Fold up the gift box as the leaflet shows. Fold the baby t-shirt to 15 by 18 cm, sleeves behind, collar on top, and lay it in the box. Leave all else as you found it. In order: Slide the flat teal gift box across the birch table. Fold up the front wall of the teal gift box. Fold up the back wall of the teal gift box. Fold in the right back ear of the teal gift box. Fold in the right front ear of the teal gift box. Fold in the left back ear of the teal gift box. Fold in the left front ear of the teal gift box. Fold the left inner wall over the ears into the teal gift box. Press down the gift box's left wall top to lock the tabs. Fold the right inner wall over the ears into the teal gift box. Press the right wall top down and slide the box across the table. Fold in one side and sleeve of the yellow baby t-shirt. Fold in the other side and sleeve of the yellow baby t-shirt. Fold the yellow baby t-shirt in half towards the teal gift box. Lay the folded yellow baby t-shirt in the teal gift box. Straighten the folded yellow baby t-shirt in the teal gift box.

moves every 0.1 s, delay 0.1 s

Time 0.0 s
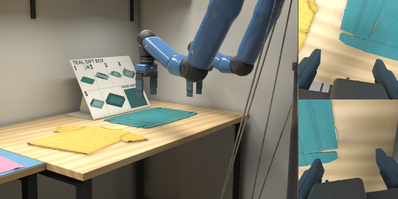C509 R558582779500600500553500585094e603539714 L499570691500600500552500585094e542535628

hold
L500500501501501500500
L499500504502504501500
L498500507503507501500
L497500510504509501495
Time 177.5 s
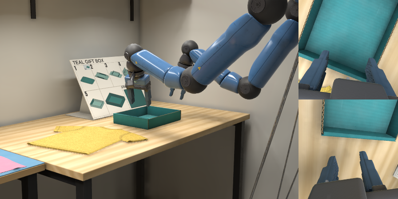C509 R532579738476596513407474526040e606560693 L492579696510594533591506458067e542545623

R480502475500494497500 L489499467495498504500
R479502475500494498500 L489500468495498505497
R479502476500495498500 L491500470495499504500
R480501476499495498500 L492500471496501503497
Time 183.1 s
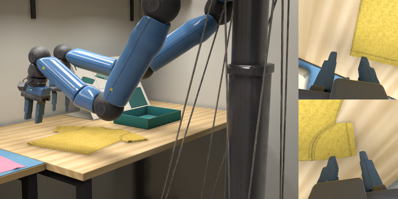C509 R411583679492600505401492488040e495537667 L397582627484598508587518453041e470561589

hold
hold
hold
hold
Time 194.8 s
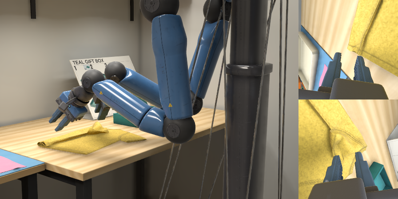C509 R455582653469577556462436567026e540569648 L421583612438571534562570466026e525572561

hold
R500498500 L500498500
R500493500e500493500 L500493500e500493500
R500486500e500486500 L500486500e501485500
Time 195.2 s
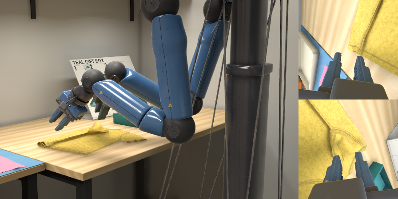C509 R455582652469577556462436567026e540569648 L421583612438571534562571466026e524572561

R500480500e500480500 L501480500e500480500
R501475500e499479499 L501476500e499480500
R501474500e498479499 L500474500e498480501
R500478500e499479500 L500477500e499480501
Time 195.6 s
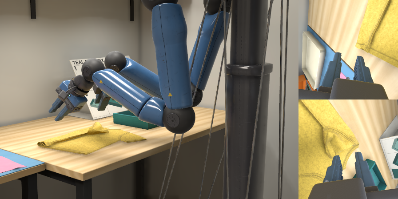C509 R455572652469577556462436567026e540561648 L421573612438571534562571466026e524564561

R499480500e500480500 L500480500e500480500
R500481500e500480500 L500481500e500480500
R500479500e500480500 L500479500e500480500
R500479500e500480500 L500480500e500480500
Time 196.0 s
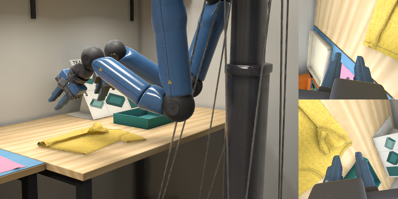C509 R455563652469577556462436567026e540552648 L421564612438571534562570466026e524556561

R500480500e500480500 L500481500e501480500
R500481500e500480500 L500480500e501480500
R500480500e500480500 L500480500e500480500
R500483500e501481500 L500483500e501480499
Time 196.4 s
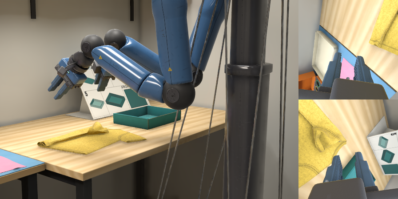C509 R455554652469577556462436567026e540543648 L421555612438571534562571466026e524547561

R500489500e502483501 L500489500e503481499
R501496500 L500495500
R501499500
hold
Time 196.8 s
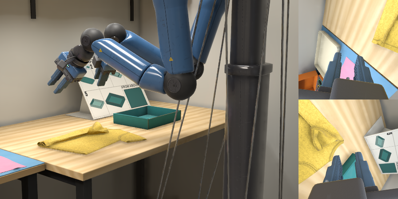C509 R455550652469577556462436567026e540536648 L421551612438571534562570466026e524539561

L500499500
hold
R500500500 L501500500
R499504501498500499500 L504503498499500498500
R498509503495500498497 L507508496498500495500
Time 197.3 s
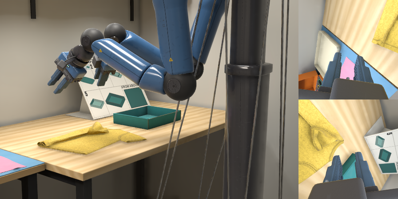C509 R455550652469577556462436567026e540537648 L421551612438571534562571466026e525540561

R497514505493500496500 L510513495496500492500
R496518505492500495500 L512518494495500491503
R494520506490500495496 L514520492494500489500
R494522506489500495494 L517521491493500488500
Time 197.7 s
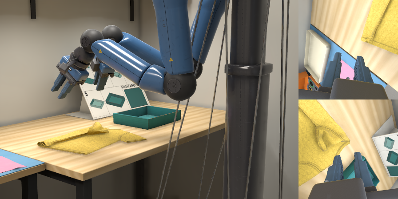C509 R453556654473583549459444572023e539536650 L425557609446579530569562462026e525540561

R495522506489500495500 L517521491493500488500
R495522506489500494497 L517522491494500488500
R494522507489500494500 L517522491494500488500
R494522507490500494497 L517521491493500488503
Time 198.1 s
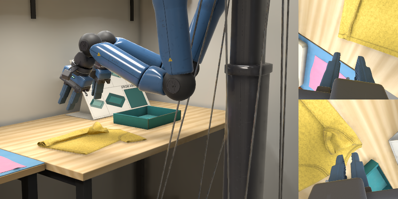C509 R451566657481592534455461581014e536536653 L433566605461590521579544457029e524540561

R495522506490500494500 L517521491493500488500
R495522506489500495500 L517520490493500488500
R495522506489500495500 L517520490493500488500
R495521506489500495497 L517520491494500488500
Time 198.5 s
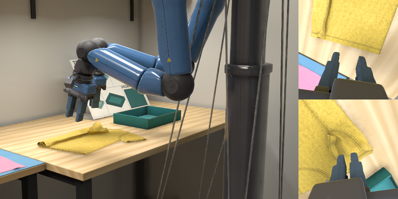C509 R448576660490598519453479586011e532534656 L440576601478597512585524454032e523540562

R495519506490500495500 L516518492494500489500
R496516505492500495500 L513516493495500490503
R497512504494500497500 L510512494496500492500
R498508502495500498500 L508508496497500495500
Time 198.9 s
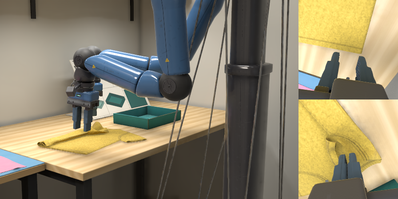C509 R446585662498600504452496587005e527532660 L447584598495600503588506452032e521540563

R499504501 L504504498
hold
hold
hold
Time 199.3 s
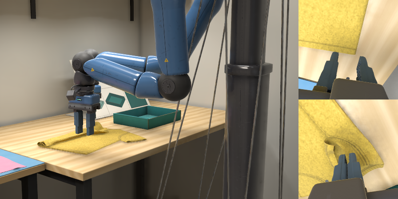C509 R445588663500600499452501588005e525531661 L449587596500600500588501452035e521540563

hold
R499508501
R498517502
R498519502
